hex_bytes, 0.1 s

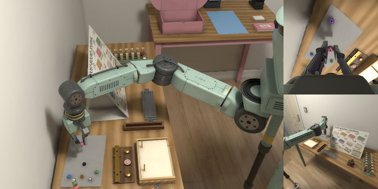R -235 880 756, 0 100 0, 83 0 56, 17. Base. Camera 1760, 0 65 76, 100 0 0

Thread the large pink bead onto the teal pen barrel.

83B9687B9800800800E20800800800
